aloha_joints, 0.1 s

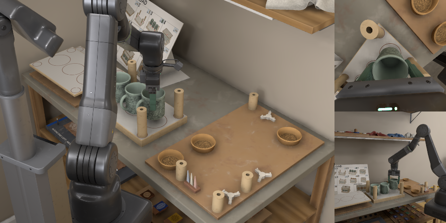R joints -17 35 92 0 54 -100, 523 71 122, 0 0 -100, -89 -46 0, 83. Torso joints 498. Base. Camera -771 -671 1142, 72 38 -58, 47 -88 1
[-0.293, 0.605, 1.604, -0.003, 0.935, -1.750, 0.76, 0.498, 0.000, 0.000, 0.000]

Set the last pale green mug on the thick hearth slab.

[-0.292, 0.615, 1.612, -0.003, 0.917, -1.788, 0.67, 0.498, 0.000, 0.000, 0.000]
